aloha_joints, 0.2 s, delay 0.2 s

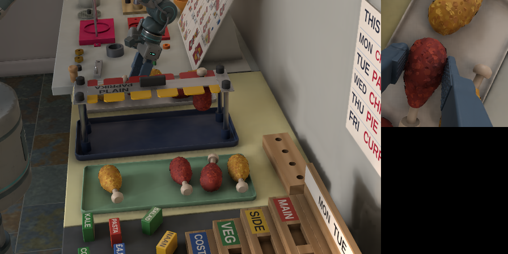R joints -11 53 86 6 65 10, 538 127 48, -43 2 -90, 4 100 0, 50. Torso joints 266. Camera 77 -1534 912, 31 80 -52, 93 -38 -2
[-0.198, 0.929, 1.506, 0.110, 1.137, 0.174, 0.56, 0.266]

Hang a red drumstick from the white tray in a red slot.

[-0.229, 0.881, 1.533, -0.166, 1.085, 0.678, 0.50, 0.266]
